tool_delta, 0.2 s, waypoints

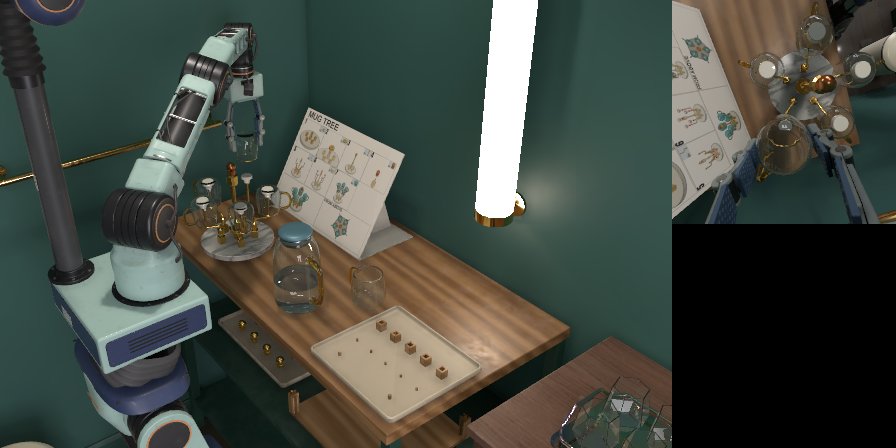R -256 829 1864, -1 100 -4, -83 -3 -56, 65. Base. Camera 1894, -1 51 86, 100 2 0

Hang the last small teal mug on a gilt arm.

R494501524500500504493 B500500500
